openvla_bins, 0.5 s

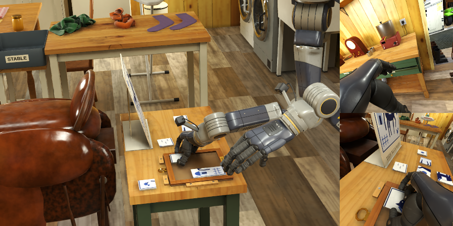R 23 153 1867, -43 83 36, -13 -45 88, 29, tips 16 17 107, 16 78 108, 6 45 63, -10 42 56, -22 42 51. L 182 123 1377, -34 79 51, 84 2 54, 96, tips 15 12 123, 21 -106 124, 4 -106 125, -13 -107 122, -28 -104 102. Base. Camera 931, -4 -91 -42

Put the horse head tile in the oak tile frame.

125 129 130 128 128 128 70 128 123 129 127 134 130 128 128 128 128 128 128 128 128 128 128 128 128 128 128 128 255 128 128 128 128 128 128 128 128 128 128 128 128 128 128 128 128 128 128
